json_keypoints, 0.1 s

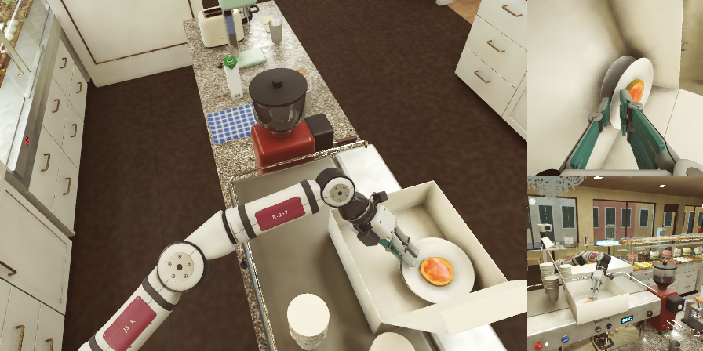R 252 -797 49, -48 -55 -68, -46 -50 73, 15. Camera -39 -464 827, 62 -8 -78, -25 -96 -10
{"arm": {"points": [310.6, -731.7, 131.4, 260.6, -788.7, 36.7, 244.3, -806.2, 62.3]}}

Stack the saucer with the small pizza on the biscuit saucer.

{"arm": {"points": [311.5, -731.7, 135.3, 262.8, -787.2, 39.1, 246.2, -805.1, 64.2]}}
